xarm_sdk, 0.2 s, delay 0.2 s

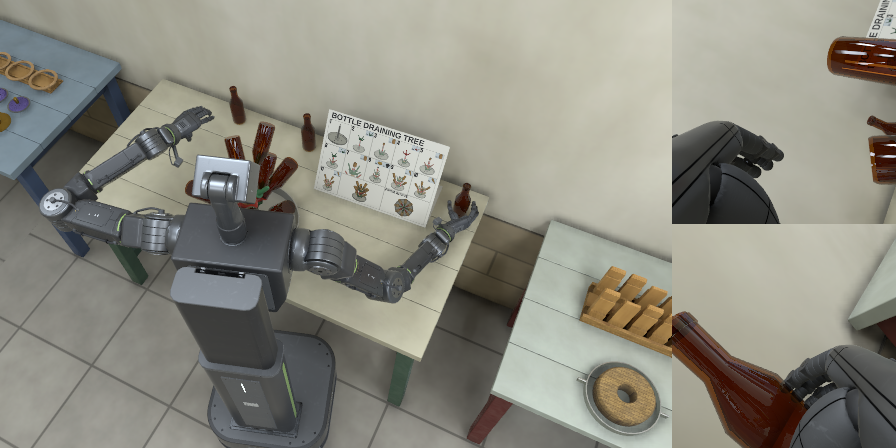R 536 -599 67, 100 4 -7, 4 -100 0, 67, tips 12 0 105, 17 79 106, 4 79 105, -10 80 103, -23 80 90. L 509 242 357, 62 -3 -79, -59 64 -49, 81, tips 13 11 103, 17 -89 104, 3 -90 105, -10 -90 102, -24 -88 86. Base. Camera -656 -363 1727, 54 9 -84, 14 -99 -1
right.set_servo_cartesian([535.9, -599.5, 67.4, 177.1, -85.9, 5.2])
right.set_gripper_position(705)
right.move_thumb(12.2, -0.3, 105.0)
right.move_index(17.5, 79.2, 105.9)
right.move_middle(3.8, 79.1, 105.4)
right.move_ring(-10.5, 79.8, 102.5)
right.move_little(-23.1, 80.3, 89.7)
left.set_servo_cartesian([509.0, 242.4, 357.5, -148.2, 22.4, -124.0])
left.set_gripper_position(850)
left.move_thumb(13.0, 10.8, 103.1)
left.move_index(17.2, -88.7, 104.3)
left.move_middle(2.9, -89.9, 105.1)
left.move_ring(-10.5, -90.1, 102.4)
left.move_little(-23.6, -87.6, 85.9)
base.move(0.0, 0.0, 0.0)

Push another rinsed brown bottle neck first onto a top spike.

right.set_servo_cartesian([537.4, -599.8, 67.1, 177.1, -85.9, 5.2])
right.set_gripper_position(477)
right.move_thumb(12.2, 9.7, 105.0)
right.move_index(17.5, 69.2, 105.9)
right.move_middle(3.8, 64.3, 105.4)
right.move_ring(-10.4, 66.5, 102.5)
right.move_little(-23.0, 65.5, 92.1)
left.move_thumb(13.0, 11.0, 103.1)
left.move_index(17.2, -88.3, 104.2)
left.move_middle(3.0, -90.0, 105.1)
left.move_little(-24.0, -87.6, 85.5)
base.move(-0.1, 0.2, 0.0)
